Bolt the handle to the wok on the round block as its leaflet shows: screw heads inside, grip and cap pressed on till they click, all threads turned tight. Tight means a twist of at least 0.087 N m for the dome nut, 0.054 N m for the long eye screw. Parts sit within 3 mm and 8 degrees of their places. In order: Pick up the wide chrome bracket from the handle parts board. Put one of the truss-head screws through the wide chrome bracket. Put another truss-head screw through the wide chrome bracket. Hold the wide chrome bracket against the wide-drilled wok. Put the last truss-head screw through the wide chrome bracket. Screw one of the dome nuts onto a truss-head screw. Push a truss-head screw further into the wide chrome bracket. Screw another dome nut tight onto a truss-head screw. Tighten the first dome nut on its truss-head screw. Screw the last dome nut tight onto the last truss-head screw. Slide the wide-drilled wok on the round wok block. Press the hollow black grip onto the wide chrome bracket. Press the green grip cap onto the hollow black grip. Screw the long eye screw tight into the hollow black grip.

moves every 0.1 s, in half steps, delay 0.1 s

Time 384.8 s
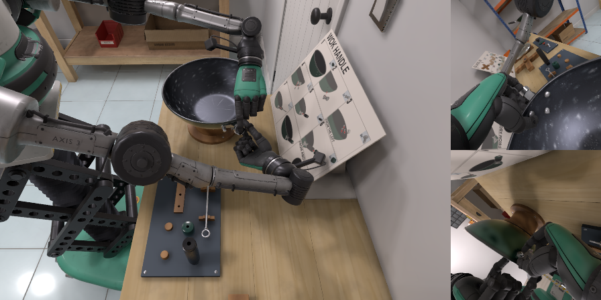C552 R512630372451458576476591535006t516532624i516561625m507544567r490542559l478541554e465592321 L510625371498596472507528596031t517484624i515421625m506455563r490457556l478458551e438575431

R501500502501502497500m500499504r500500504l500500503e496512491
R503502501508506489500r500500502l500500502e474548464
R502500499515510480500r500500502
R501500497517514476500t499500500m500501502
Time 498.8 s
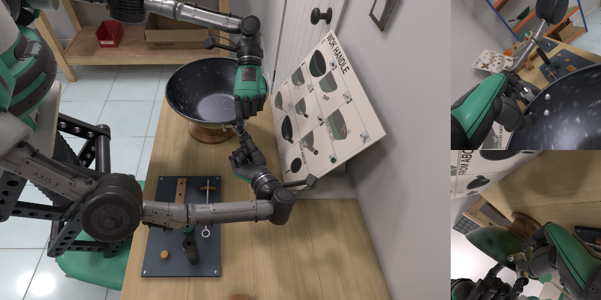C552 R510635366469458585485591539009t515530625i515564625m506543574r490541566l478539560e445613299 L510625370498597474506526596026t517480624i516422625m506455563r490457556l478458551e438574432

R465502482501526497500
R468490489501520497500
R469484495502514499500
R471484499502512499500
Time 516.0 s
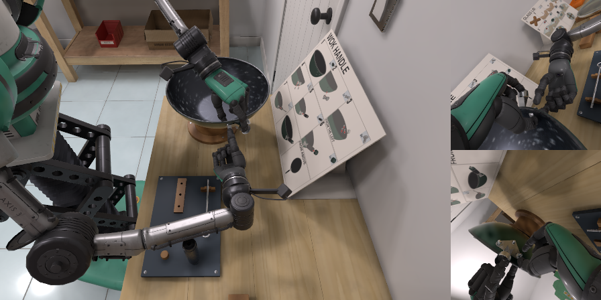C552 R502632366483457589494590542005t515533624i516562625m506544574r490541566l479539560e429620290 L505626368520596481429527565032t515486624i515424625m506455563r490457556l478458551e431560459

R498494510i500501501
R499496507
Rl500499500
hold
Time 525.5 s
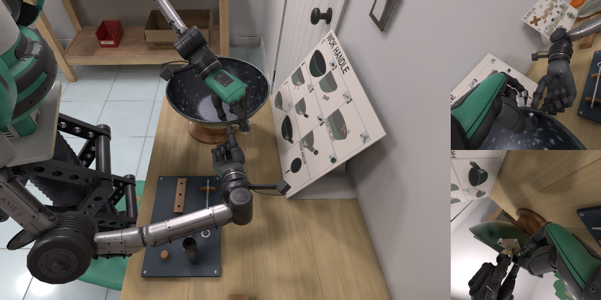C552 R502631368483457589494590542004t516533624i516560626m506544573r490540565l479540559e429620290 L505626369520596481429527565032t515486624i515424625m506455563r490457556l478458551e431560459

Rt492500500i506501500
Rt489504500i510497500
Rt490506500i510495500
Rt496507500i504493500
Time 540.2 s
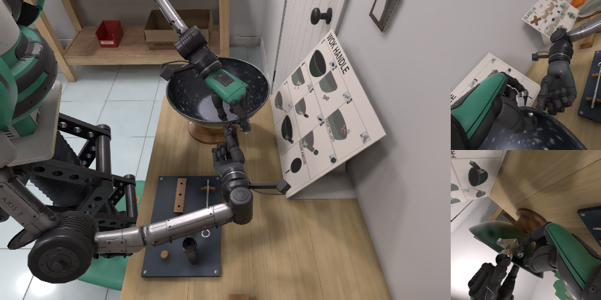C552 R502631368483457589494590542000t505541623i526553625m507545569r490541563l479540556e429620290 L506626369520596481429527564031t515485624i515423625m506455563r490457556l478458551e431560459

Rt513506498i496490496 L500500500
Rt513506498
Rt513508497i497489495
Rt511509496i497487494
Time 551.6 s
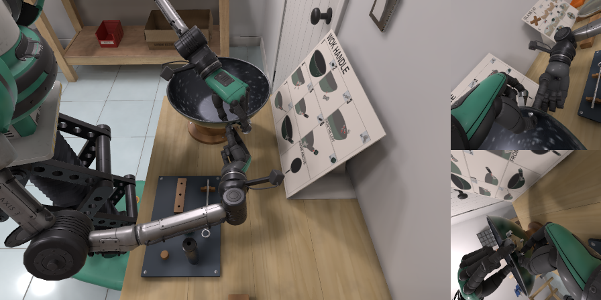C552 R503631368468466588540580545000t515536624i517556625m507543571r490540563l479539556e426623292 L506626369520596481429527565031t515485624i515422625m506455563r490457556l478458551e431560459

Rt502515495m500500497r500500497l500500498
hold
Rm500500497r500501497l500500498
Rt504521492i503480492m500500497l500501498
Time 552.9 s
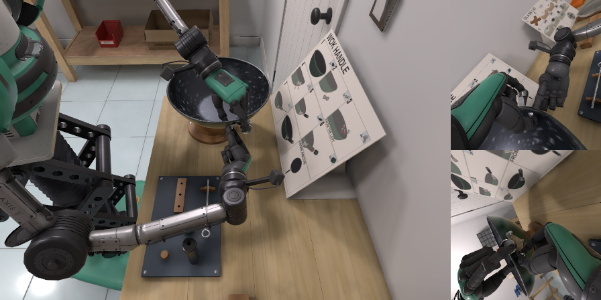C552 R503631368469465588538580546000t515537624i516555625m507545563r490542556l478542551e426622292 L506626369520596481429527565031t515485624i515422625m506455563r490457556l478458551e431560459

R498500501499498525500
R500500500500498513500
hold
hold
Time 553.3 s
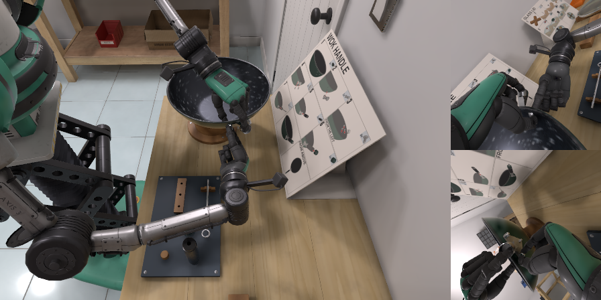C552 R503631368472461588527584546000t514536624i516555625m507545563r490542556l478542551e427622292 L506626369520596481429527565031t515485624i515422625m506455563r490457556l478458551e431560459

hold
R497500499500502513500
R497500499499502525500
R497500499499500521500
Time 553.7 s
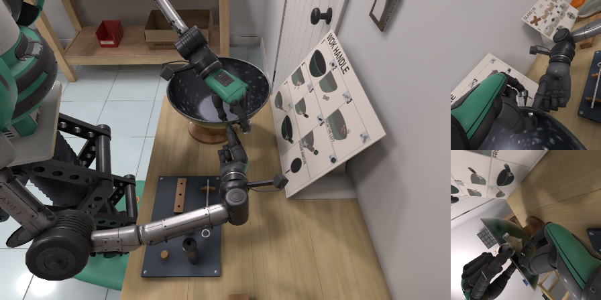C552 R503631368475460588523586546000t514536624i516555625m507545563r490542556l478542551e427622292 L506626369520596481429527565031t515485624i515422625m506455563r490457556l478458551e431560459

hold
hold
hold
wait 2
R498500501498502514500
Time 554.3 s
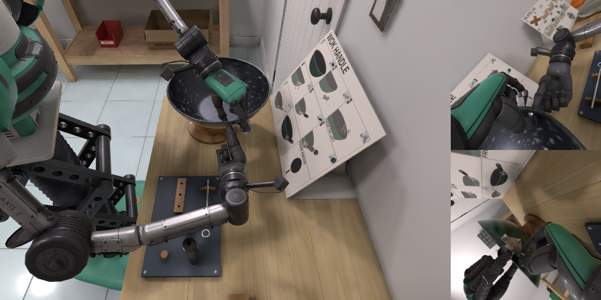C552 R503631368477459588517587545000t514537624i516555625m507545563r490542556l478542551e427622291 L506626369520596481429527565031t515485624i515422625m506455563r490457556l478458551e431560459

R497500499497502526500t506526489i504478490r500501500
R497500499499502521500
hold
hold
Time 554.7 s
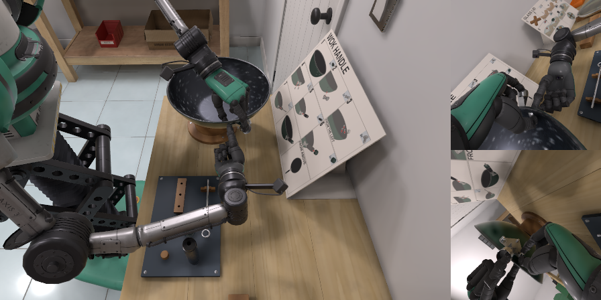C552 R502631368483457589507589544000t514537624i517555625m507545563r490543556l478542551e427621290 L506626369520596481429527565031t515485624i515422625m506455563r490457556l478458551e431560459

hold
R500500500498494510500
R500500500495490518500
R502500499495492513500
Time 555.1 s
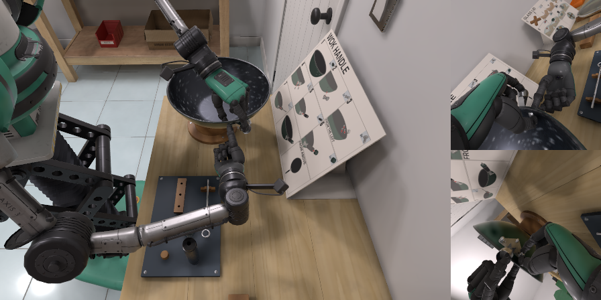C552 R502631368483457589500590543000t514537624i518555625m507545563r490543556l478542551e429621291 L506626369520596481429527565031t515485624i515422625m506455563r490457556l478458551e431560459

R500500500 Lt503482497
hold
R500500500
Rt508525489
R500500500500498504500
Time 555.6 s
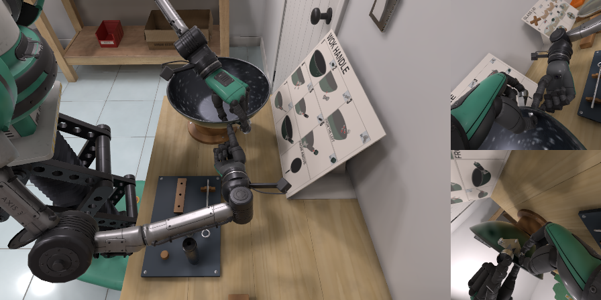C552 R503631368483458589497591542000t514537624i518555625m507545563r490543556l478542551e430620291 L506626369520596481429527565031t515485624i515422625m506455563r490457556l478458551e431560459

R500500500500494513500
R500500500499494516500
hold
hold
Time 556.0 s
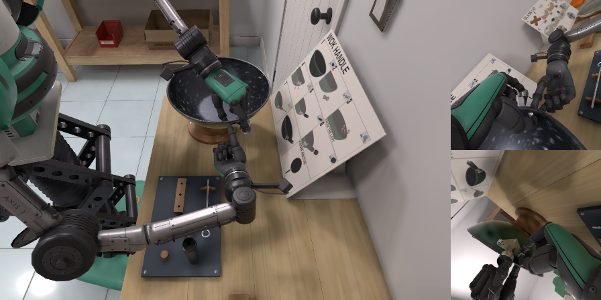C552 R502631368483457589490590542000t515537624i518556625m507545563r490543556l478542551e431619291 L506626369520596481429527565031t515485624i515422625m506455563r490457556l478458551e431560459

hold
R501500502498494510500
R501500502497492517500
R500500500497494512500
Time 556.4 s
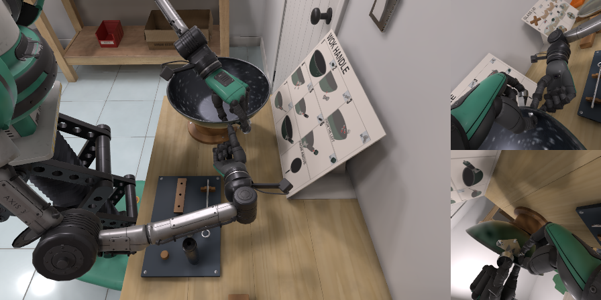C552 R502631368483457589486590541000t515537624i518555625m507545563r490543556l478542551e432619291 L506626369520596481429527565031t515485624i515422625m506455563r490457556l478458551e431560459

hold
hold
hold
R501500502499496507500t508525489
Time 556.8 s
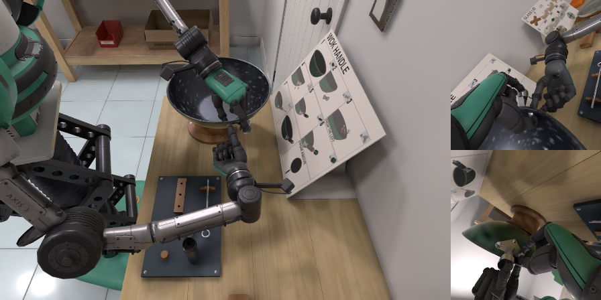C552 R502631368483457589480590539000t515537624i518555625m507545563r490543556l478542551e434618292 L506626369520596481429527565031t515485624i515422625m506455563r490457556l478458551e431560459

R501500502498492514500
R501500502497494512500
hold
hold
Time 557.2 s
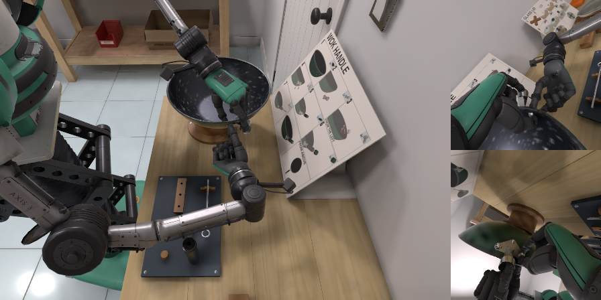C552 R502631368483457589472589537000t515537624i518555625m507545563r490543556l478542551e436617293 L506626369520596482429527565031t515485624i515422625m506455563r490457556l478458551e431560459

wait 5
Rt509525489
hold
hold
hold
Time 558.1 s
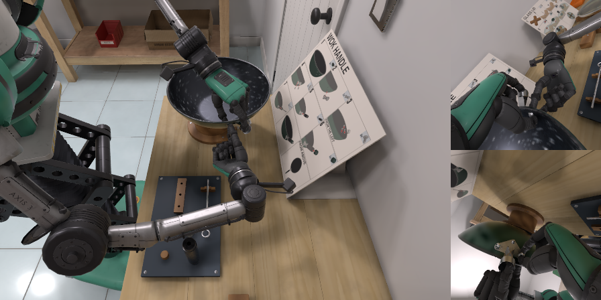C552 R502631368483457589472589537000t516537624i518555625m507545563r490543556l478542551e436617293 L506626369520596482429527565031t515485624i515422625m506455563r490457556l478458551e431560459

hold
hold
hold
hold
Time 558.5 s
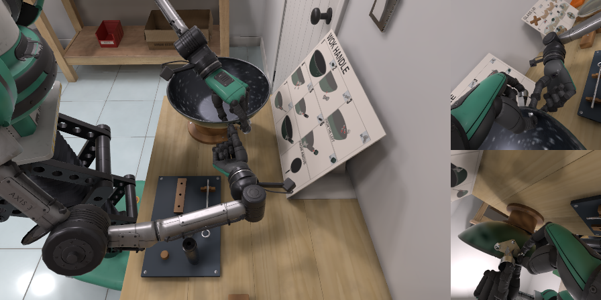C552 R502631368483457589472589537000t517537624i517555625m507545563r490543556l478542551e436617293 L506626369520596482429527565031t515485624i515422625m506455563r490457556l478458551e431560459

hold
hold
hold
hold
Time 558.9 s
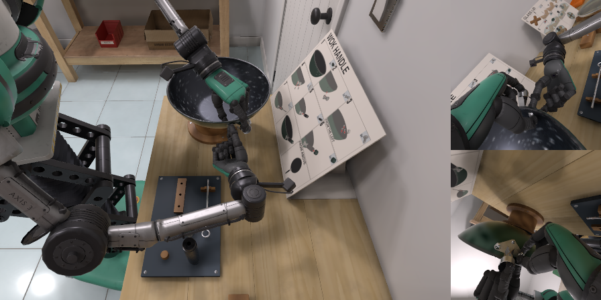C552 R502631368483457589472589537000t518536624i517555625m507545563r490543556l478542551e436617293 L506626369520596482429527565031t515485624i515422625m506455563r490457556l478458551e431560459

hold
Rt504526489
hold
hold
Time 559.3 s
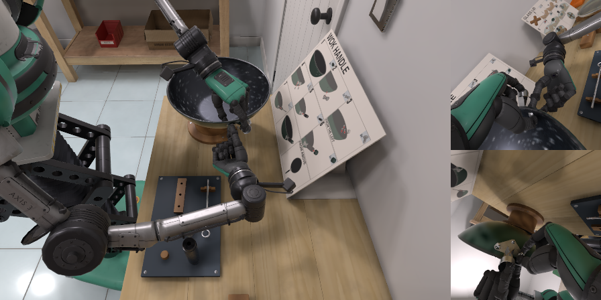C552 R502631368483457589472589537000t518536624i517555625m507545563r490543556l478542551e436617293 L506626369520596482429527565031t515485624i515422625m506455563r490457556l478458551e431560459

hold
hold
R500500500
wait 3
Rt503520492i502483493
Rt501507498i501494498
Rt500499500i500501500
Rt500499500i500501500
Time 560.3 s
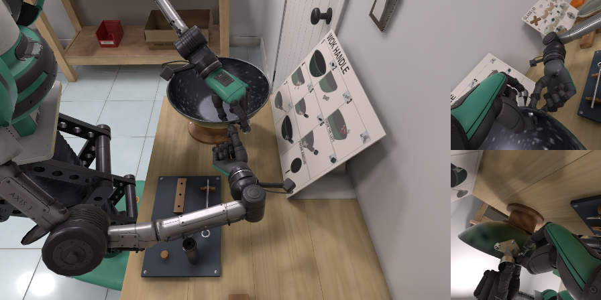C552 R502631368483458589472589537000t518536625i517556625m507545563r490543556l478542551e436617293 L506626369520596481429527565031t515485624i515422625m506455563r490457556l478458551e431560459

Rt501499500i500502500
Rt501499500i500502500
Rt501497500i500503500
hold
Rm500500501r500500501l500500501
Rt498500500i499501500m500499505r500498503l501498503
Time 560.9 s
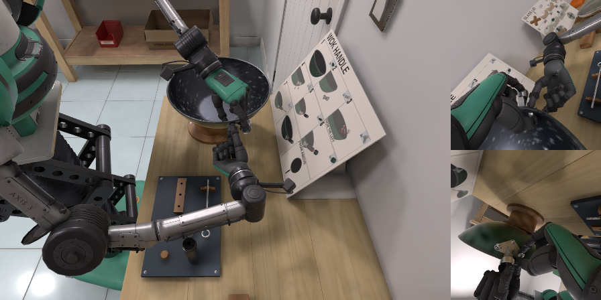C552 R502631368483457589472589537007t519531625i517560625m507545563r490543556l478542551e436617293 L506626369520596481429527565031t515485624i515422625m506455563r490457556l478458551e431560459

Rt497501500i498501500m500498507r500497504l501497504
Ri499501500m499499507r500499505l500499503
Ri499501500m499501504r500499503l501498503
Rm500501503r500500502l500500504
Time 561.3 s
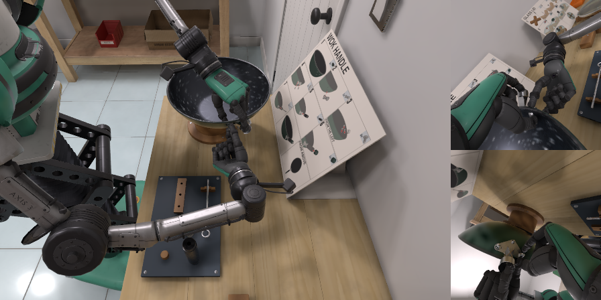C552 R502631368483457589472589537006t516532625i516561625m506544571r490541562l478539555e436617293 L506626369520596481429527565031t515485624i515422625m506455563r490457556l478458551e431560459

Rm500500502r500500502
Rm500500502r500500502l500501503
Rr500500502
R500500500500502496500m500500502r500500502
R501500502502504490500r500500502
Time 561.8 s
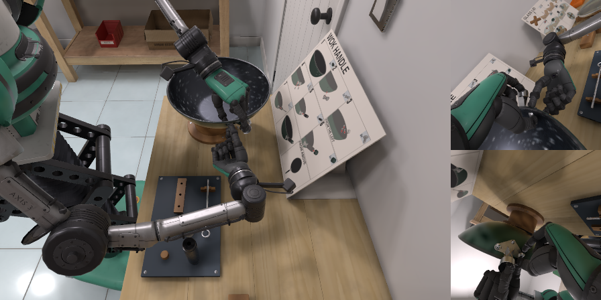C552 R502631368483457589472589537006t516532625i515562625m506544573r490540564l479539559e436617293 L506626369520596481429527565031t515485624i515422625m506455563r490457556l478458551e431560459

R501500502503506483500m500499501
R500500500505510478500
R500500500505512478500
R500500500504510480500
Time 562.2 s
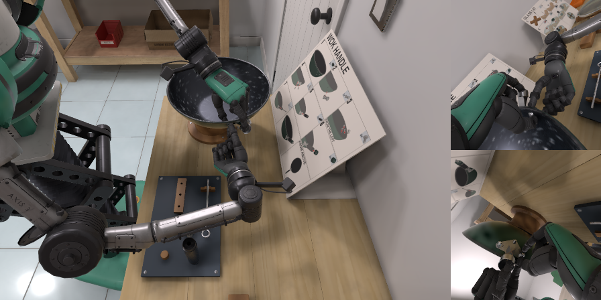C552 R503631368482457589486590541006t516532625i515562625m506543574r490540566l479540560e432619292 L506626369520596481429527565031t515485624i515422625m506455563r490457556l478458551e431560459

R500498500503506488500
hold
hold
hold
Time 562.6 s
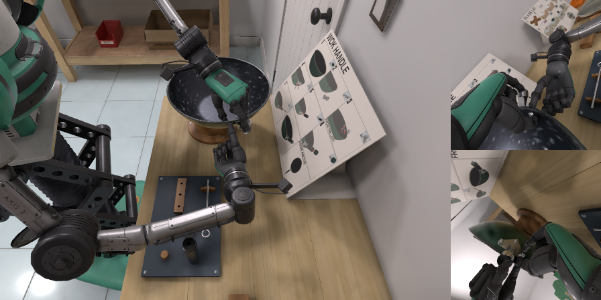C552 R503631368483457589494590543006t516532625i515562625m506543574r490540566l479540560e430620291 L506626369520596481429527565031t515485624i515422625m506455563r490457556l478458551e431560459

Rt499503500i500498500
Rt499506500i500495500
Rt500506500i501495500
Rt500501499i501494500
Rt500505498i500497499
Rt501510497i501493497m500500498r500500499l500500499
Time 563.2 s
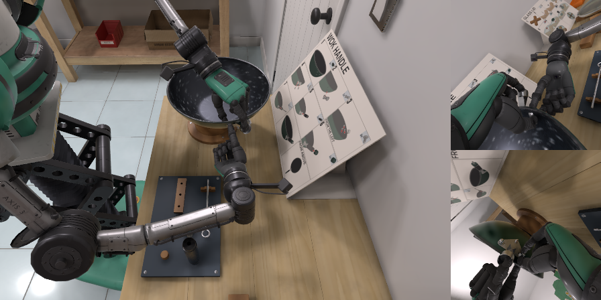C552 R503631368483457589494590543001t515534625i516558626m506543574r490540566l479540560e430620291 L506626369520596481429527565031t515485624i515422625m506455563r490457556l478458551e431560459

Rt501515496i502489496m500500497r500500497l500500497
Rt501516495i502488495m500500497l501500497
Rm500500497r500500497
Rt501510497i501492497m500500497r500500497l501501498
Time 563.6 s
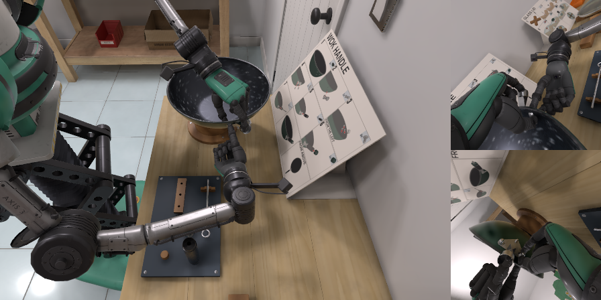C552 R503631368483457589494590543000t515536625i516556625m506544572r490540563l479540557e430620291 L506626369520596481429527565031t515485624i515422625m506455563r490457556l478458551e431560459

Rm500500497l500500498
Ri501493498m500500497r500500497l500500498
Rm500500497r500500497l500500498
hold
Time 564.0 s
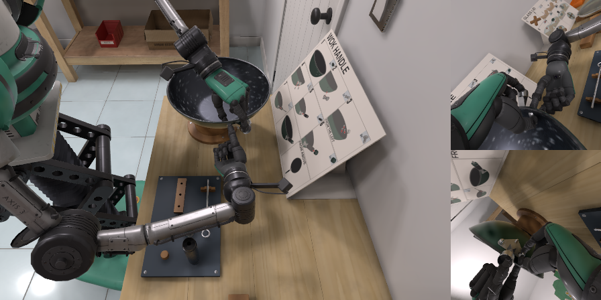C552 R503631368483457589494590543000t515536625i516557625m506544568r491540560l479540555e430620291 L506626369520596481429527565031t515485624i515422625m506455563r490457556l478458551e431560459

Rt502511497i502492497m500500497r499501498l500501498
Rt502512496i502491497m500500497r499501498l500501498
hold
Rm500501498r500501499
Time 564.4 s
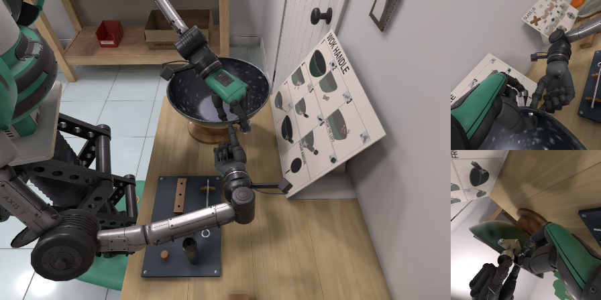C552 R503631368483457589494590543000t515536625i517556625m506544564r490541557l478541552e430620291 L506626369520596481429527565031t515485624i515422625m506455563r490457556l478458551e431560459

Rt502513496i501489496l500501499
Rt502514495r500502499
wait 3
Rt501509497i501491497m500500501r500500501l500500501
Rt500497500i500503500m500500502r500499502
Rt499495500i501505500m500500503l500499502
Rt496497500i504504500r500499502l501499502
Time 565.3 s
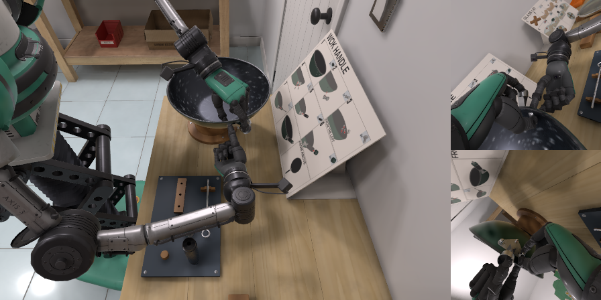C552 R503631368483457589494590542001t515535624i516557625m507545564r490543557l478542552e430620291 L506626369520596481429527565031t515485624i515422625m506455563r490457556l478458551e431560459

Rt492501500i507500500m500500502r500500502
Rt491504500i509496500m500500502r500500502l501500502
Rt493506500i507494500r500500502
Rt499508499i501493499m500500502
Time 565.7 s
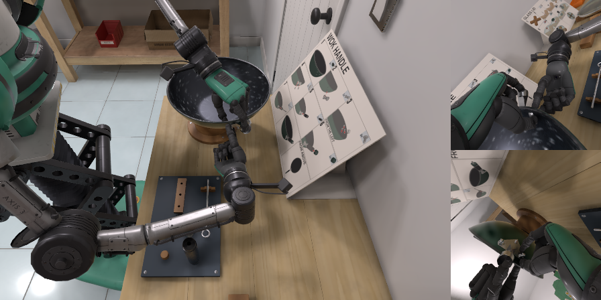C552 R503631368483457589494590542002t506534625i525558625m507545567r490542560l479541554e430620291 L506626369520596481429527565031t515485624i515422625m506455563r490457556l478458551e431560459

Rt506511499i496490498
Rt511512498i494487496r500500501l500500501
Rt512507499i496492497
hold
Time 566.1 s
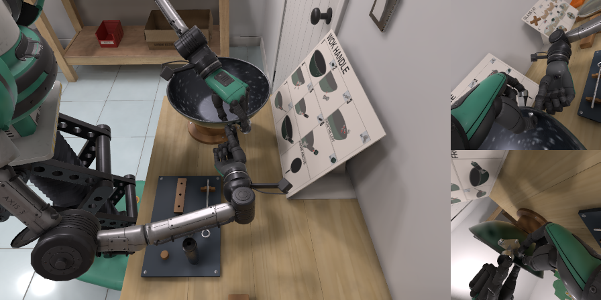C552 R503631368483457589494590542000t507541624i523552625m507545569r490542561l479541555e430620291 L506626369520596481429527565031t515485624i515422625m506455563r490457556l478458551e431560459

Rt512508498m500500501
Rt511510497i498491496
Ri497490495
Rt510512496i497489495
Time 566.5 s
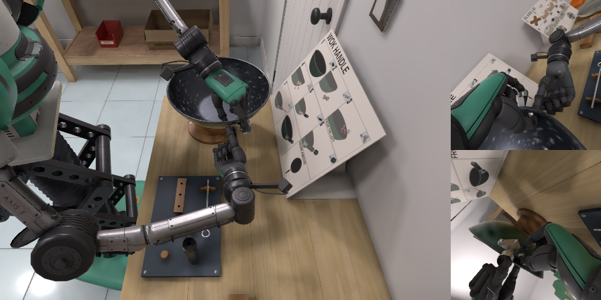C552 R503631368483457589494590543000t509538625i522554625m507545569r490542561l478541556e430620291 L506626369520596481429527565031t515485624i515422625m506455563r490457556l478458551e431560459

Rt510513495
Ri499488495
Rr500500501
Rt504499500i498502500
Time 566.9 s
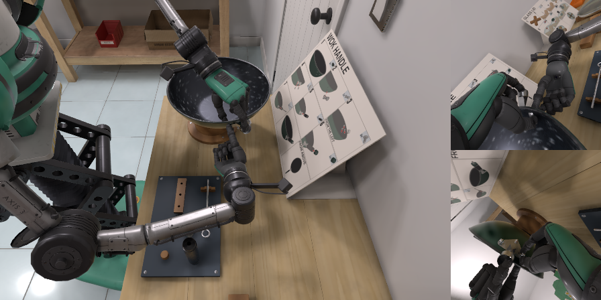C552 R503631368483457589494590542000t512536625i517555625m507545569r490542561l478541556e430620291 L506626369520596481429527565031t515485624i515422625m506455563r490457556l478458551e431560459

Rt503497500i499504500
Rt502496500i499505500
Rt499497500i502504500
Rt494500500i506501500
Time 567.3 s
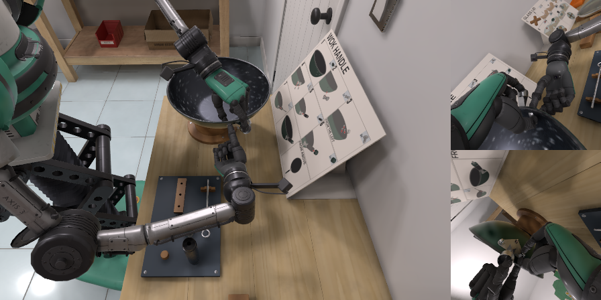C552 R503631368483457589494590543005t515533625i516559625m507545570r490542562l478541556e430620291 L506626369520596481429527565031t515485624i515422625m506455563r490457556l478458551e431560459

Rt490503500i509497500
Rt490506500i509495500
Rt496507499i504494499
Rt504510499i498491498
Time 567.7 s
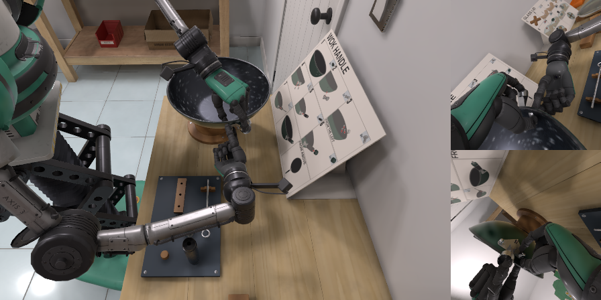C552 R503631368483457589494590543000t504535625i526557625m507545570r490542562l478541556e430620291 L506626369520596481429527565031t515485624i515422625m506455563r490457556l478458551e431560459

Rt511512498i495488497
Rt511512497i495488496
Rt512507498i497492497
hold
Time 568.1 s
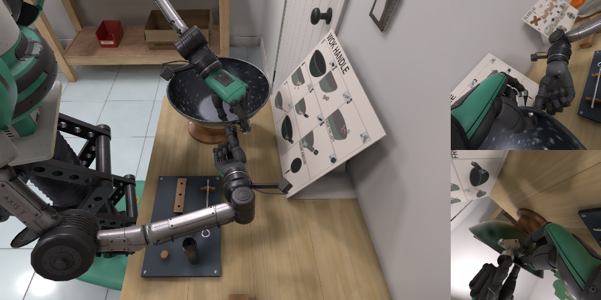C552 R503631368483457589494590543000t507541624i523552625m507545570r490542562l478541556e430620291 L506626369520596481429527565031t515485624i515422625m506455563r490457556l478458551e431560459

Rt511508498i497492496
Rt511510497i497491496
Rt511512496i497490495
Ri498489495
